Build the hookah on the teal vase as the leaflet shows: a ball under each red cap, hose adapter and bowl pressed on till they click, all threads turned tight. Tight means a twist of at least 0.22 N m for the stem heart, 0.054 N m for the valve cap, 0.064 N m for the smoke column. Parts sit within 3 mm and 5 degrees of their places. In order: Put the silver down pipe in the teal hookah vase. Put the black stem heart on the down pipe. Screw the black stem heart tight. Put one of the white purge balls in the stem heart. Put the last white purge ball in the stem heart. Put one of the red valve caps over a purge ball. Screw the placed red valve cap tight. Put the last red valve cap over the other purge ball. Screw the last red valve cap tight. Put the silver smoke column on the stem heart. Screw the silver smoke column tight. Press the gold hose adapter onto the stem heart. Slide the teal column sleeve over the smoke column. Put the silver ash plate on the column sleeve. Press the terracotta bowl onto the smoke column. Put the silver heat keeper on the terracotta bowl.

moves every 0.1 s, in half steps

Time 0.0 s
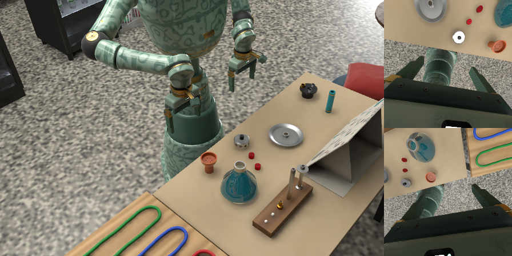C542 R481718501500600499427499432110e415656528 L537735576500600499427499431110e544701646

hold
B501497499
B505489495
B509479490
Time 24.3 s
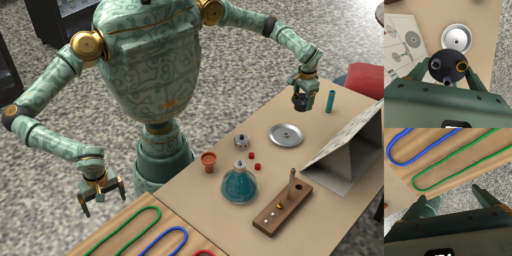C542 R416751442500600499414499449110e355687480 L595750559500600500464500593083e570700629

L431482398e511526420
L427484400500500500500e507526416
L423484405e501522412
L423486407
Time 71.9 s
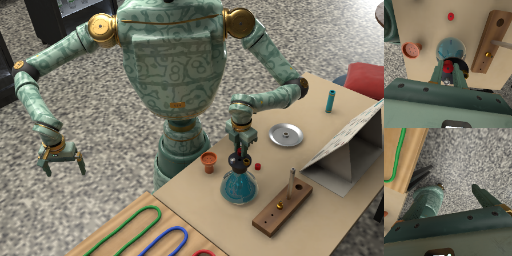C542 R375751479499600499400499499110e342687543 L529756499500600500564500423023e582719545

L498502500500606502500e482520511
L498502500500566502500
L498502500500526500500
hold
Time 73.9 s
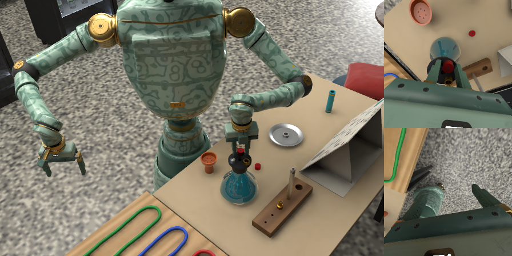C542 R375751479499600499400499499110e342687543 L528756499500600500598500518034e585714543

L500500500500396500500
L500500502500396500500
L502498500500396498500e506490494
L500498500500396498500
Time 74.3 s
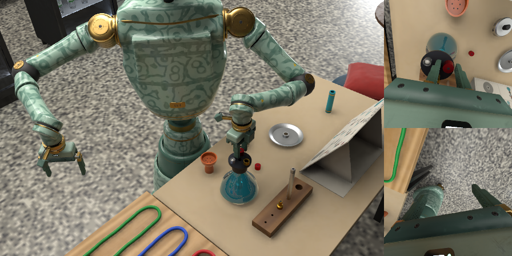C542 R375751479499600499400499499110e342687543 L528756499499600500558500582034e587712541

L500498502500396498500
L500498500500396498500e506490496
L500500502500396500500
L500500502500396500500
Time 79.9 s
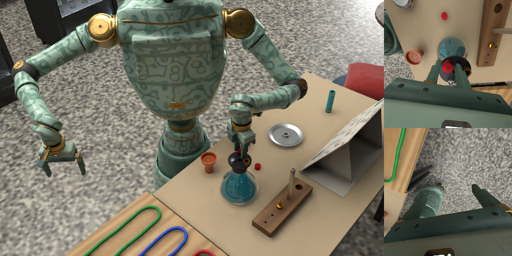C542 R375751479499600499400499499110e342687543 L528756499499600500555500416034e582719545

L500500500500394498500
L500498500500396500500e510488494
L500498502500396500500
L500500502500396498500
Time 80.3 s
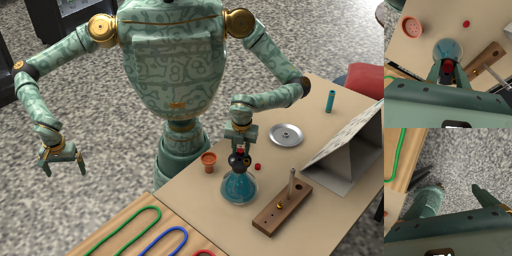C542 R375751479499600499400499499110e342687543 L528756499499600501598501479034e585716543

L500500500500396498500e506488496
L500498500500396500500
L500498502498398498500
L500500502500396498500e506492494
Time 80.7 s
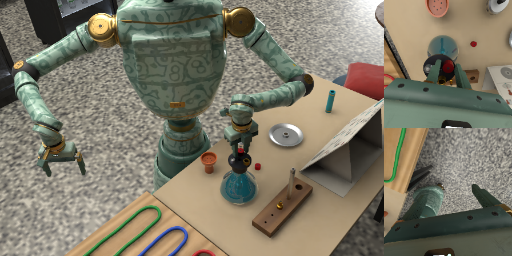C542 R375751479499600499400499499110e342687543 L528756499500600500585500553034e586713542

L500498500500396500500
L500500500500396500500
L502498500500398498500e504490496
L500498500500396498500
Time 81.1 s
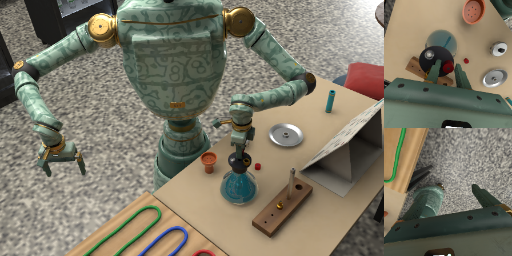C542 R375751479499600499400499499110e342687543 L528756499499600500533500595034e588711541

L500500502500396498500
L500500502500396500500
L500498500500396500500e504494496
L500498500500396498500
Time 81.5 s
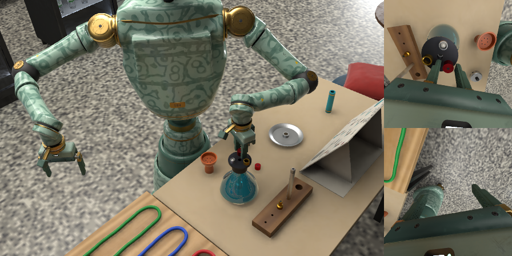C542 R375752479499600499400499499110e342687543 L528756499499600500449499586034e589709540

L500500500500396498500
L500498500500396500500e504492498
L502500502500396500500
L500500502500402498500
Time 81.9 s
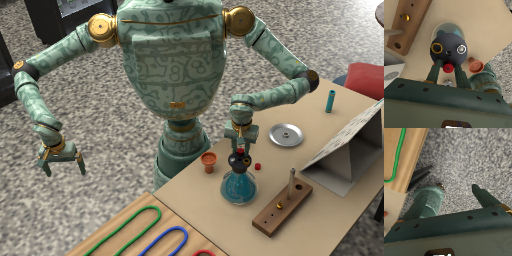C542 R375751479499600499400499499110e342687543 L528756499499600500403499526034e589707539

L500498500500438498500
hold
hold
hold
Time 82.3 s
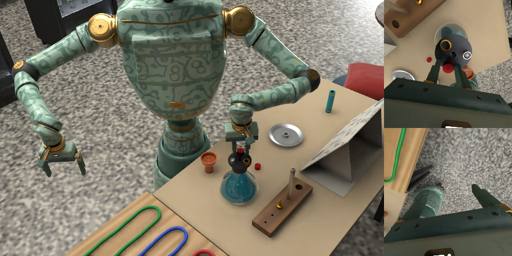C542 R375751479499600499400499499110e342687543 L528756499500600501400500498034e590706538

L500500502500500500485
hold
L500500500
hold
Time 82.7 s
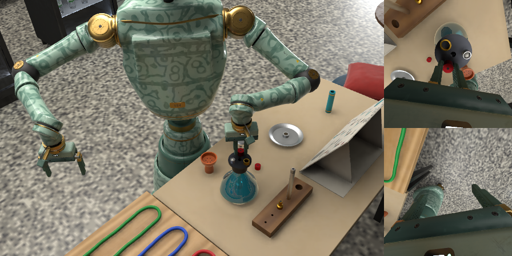C542 R375751479499600499400499499110e342687543 L528756499500600501400500498023e590706538

L500500500498524502500
L500500500500564502500e496510506
L500500500500594500500
L500502500500602500500
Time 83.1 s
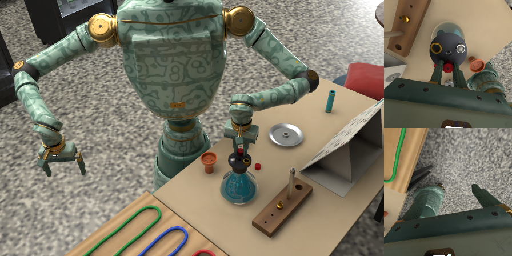C542 R375751479499600499400499499110e342687543 L528756499500600500412500547023e589707539

L500502500500602502500
L500502500500604502500e494514508
L500502500500604502500
L500502500500604500500
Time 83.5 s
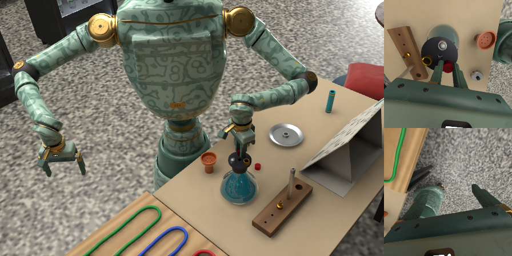C542 R375751479499600499400499499110e342687543 L528756499499600500469500595023e588709540

L500502500500604500500
L500502500500604502500e492514506
L500502500500604502500
L500502500500604500500
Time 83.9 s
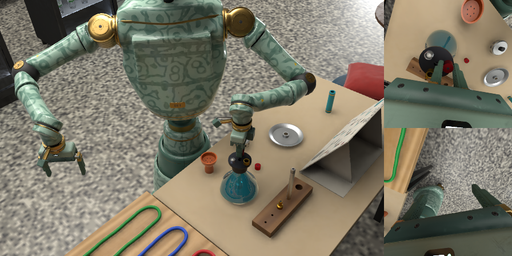C542 R375751479499600499400499499110e342687543 L528756500499600500544500590023e588711541

L500502500500604500500e492512506
L500502500500604502500
L500502500500604502500e490514508
L500502498500604502500
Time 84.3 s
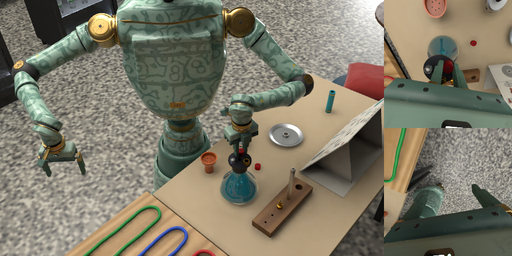C542 R375751479499600499400499499110e342687543 L528756500500600500594500534023e586714542

L500502498500602502500e490516506
L500502500500604502500
L500502498500604502500
L500502498500604502500e488516508
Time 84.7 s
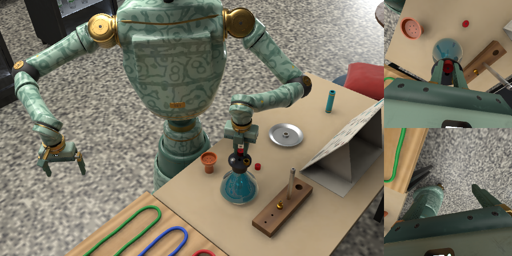C542 R375751479499600499400499499110e342687543 L529756499500600501591501458023e585716543

L500502500500604502500
L498502500500604502500e486518510
L498502498500604502500
L498502498500604502500e484518511
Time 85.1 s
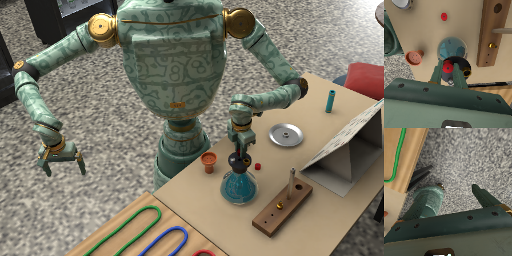C542 R375751479499600499400499499110e342687543 L528756499499600500537501407024e582719545

L498502500500582502500
L500500500500540500500
hold
L502500500
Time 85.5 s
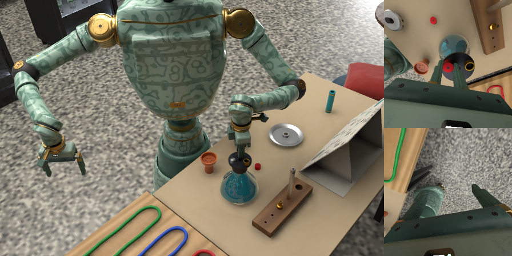C542 R375751479499600499400499499110e342687543 L528756499499600500510500400024e581721546

hold
L502500500500500500510
hold
hold
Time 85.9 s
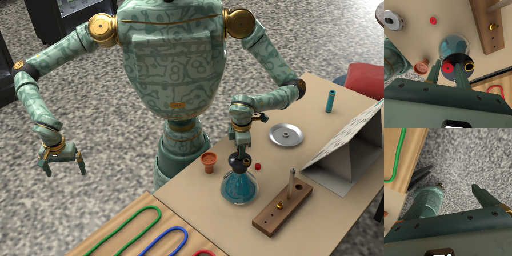C542 R375751479499600499400499499110e342687543 L529756499499600500510500400034e581721546

hold
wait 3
L500478500500500500510
L506458498500496500500
L536456485500482500500
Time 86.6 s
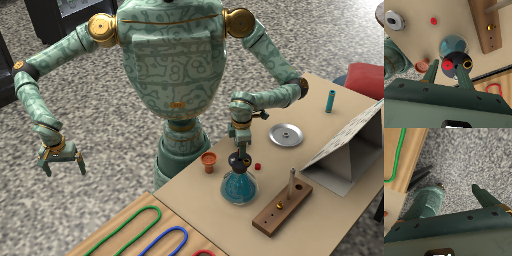C542 R375751479499600499400499499110e342687543 L529752499500600500511500401044e583717543

L567468474500468500500e536466507
L593482471500454500500e541472529
L603498480500444500500e541474543
L594520511500438498500e540482567
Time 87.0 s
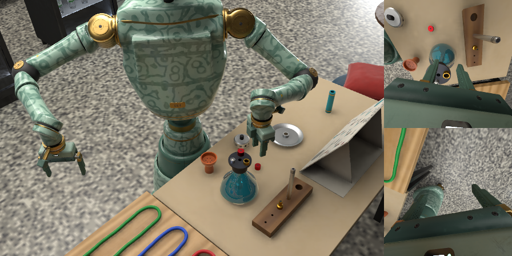C542 R375751479499600499400499499110e342687543 L547748494499600500541501409044e592711548

L576542545500436498500e535490587
L536560571500434498500e521502591
L503570584500434498500e507512586
L481578583500434498500e491526580
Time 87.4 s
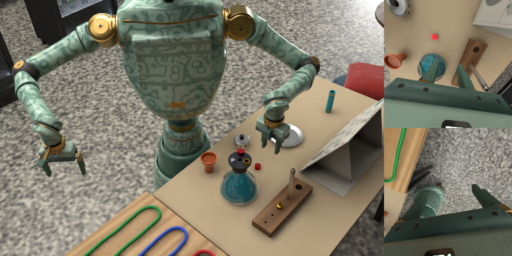C542 R375751479499600499400499499110e342687543 L556760507499600500580501439044e596711567

L471584575500436500500e475536575
L470590561500442500500e462544567
L474592549500448498500e454546560
L483580531500460498500e457540543
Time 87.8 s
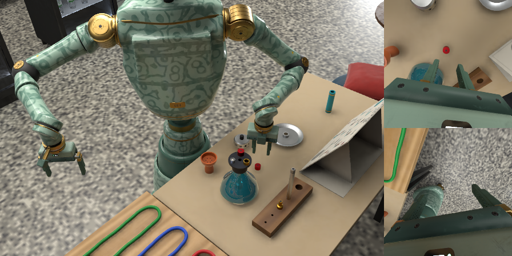C542 R375751479499600499400499499110e342687543 L550779520499600500598501480044e589719581

L491562516500472500500e465530527
L498534504
hold
L500500500498500500500
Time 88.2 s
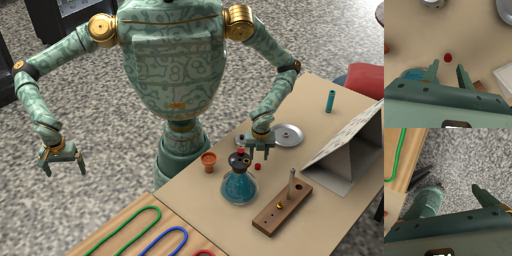C542 R375751479499600499400499499110e342687543 L549788522499600501600501492044e584723585

hold
L498500500500500500500
hold
L500498500
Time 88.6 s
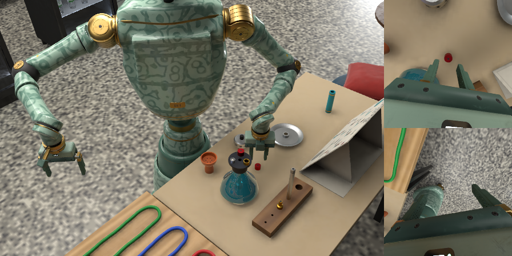C542 R375751479499600499400499499110e342687543 L549788522499600500600501492044e584723585

L500502500
L502516500
L500532500
L500540502500500498500
